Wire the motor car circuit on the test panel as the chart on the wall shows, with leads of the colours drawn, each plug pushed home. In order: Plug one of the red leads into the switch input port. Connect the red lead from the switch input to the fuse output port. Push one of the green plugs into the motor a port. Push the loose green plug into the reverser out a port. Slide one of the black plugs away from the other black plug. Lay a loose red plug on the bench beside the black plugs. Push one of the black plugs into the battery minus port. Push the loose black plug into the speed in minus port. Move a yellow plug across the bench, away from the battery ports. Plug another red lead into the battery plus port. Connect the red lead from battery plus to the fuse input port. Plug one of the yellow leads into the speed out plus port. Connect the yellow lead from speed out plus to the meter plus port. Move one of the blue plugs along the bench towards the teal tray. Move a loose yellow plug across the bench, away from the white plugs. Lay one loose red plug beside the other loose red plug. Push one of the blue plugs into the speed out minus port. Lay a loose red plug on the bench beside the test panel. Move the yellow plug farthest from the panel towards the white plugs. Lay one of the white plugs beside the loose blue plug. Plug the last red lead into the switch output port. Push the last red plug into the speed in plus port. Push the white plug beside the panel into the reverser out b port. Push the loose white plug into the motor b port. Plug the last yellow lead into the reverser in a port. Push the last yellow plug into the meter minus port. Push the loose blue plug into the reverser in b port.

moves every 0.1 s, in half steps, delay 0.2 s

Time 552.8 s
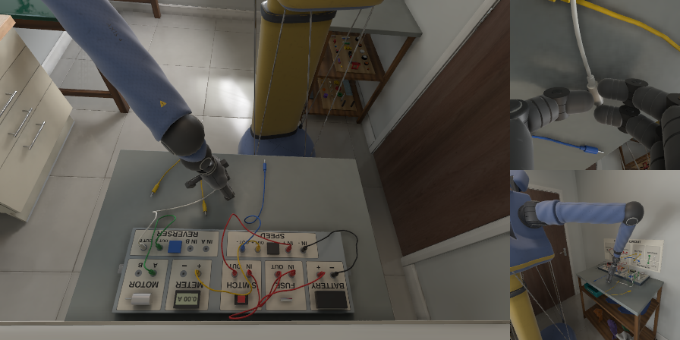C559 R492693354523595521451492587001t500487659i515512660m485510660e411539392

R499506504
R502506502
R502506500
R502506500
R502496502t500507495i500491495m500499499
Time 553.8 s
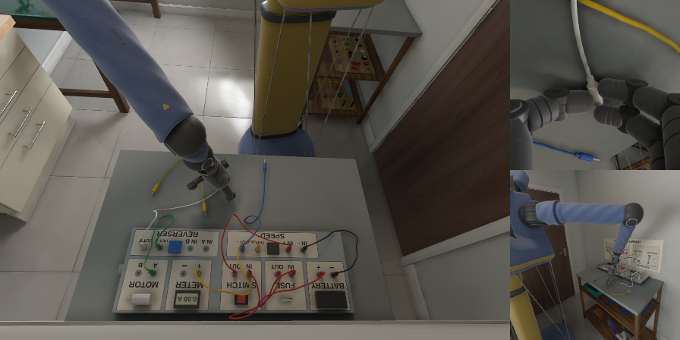C559 R492696355523595520448494585001t500487658i515512660m485510660e411540391

Rt500504498i500495498m500500501
R502496500t500501500i500499500m500499500
Rt500498500i500501500m500502500
Rt500497500i500503500m500503500
Rt500496500i500504500m500505500
Rt500492500i500508500m500509500
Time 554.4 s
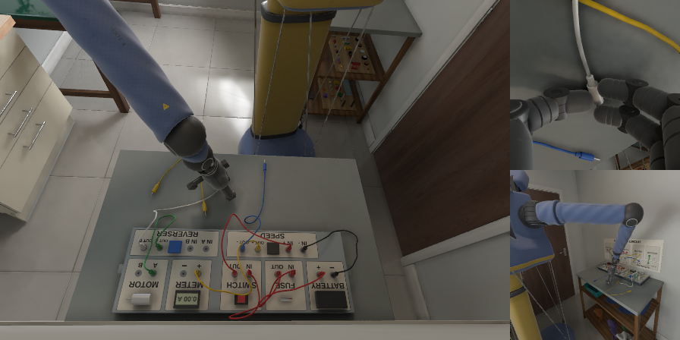C559 R492696354523595520448494585002t500487659i515512660m485510660e411540391

hold
hold
Rt500499500
hold
R502496502502506500500
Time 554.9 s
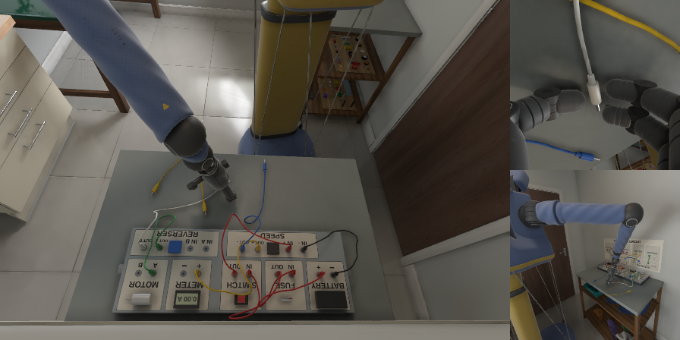C559 R492695354523595520448494585019t500478659i515520660m485519660e411540391

R500496500506516501500
R500496500510522499500
R500496498510524499500
R500496498508524499500
R500496500510524499500
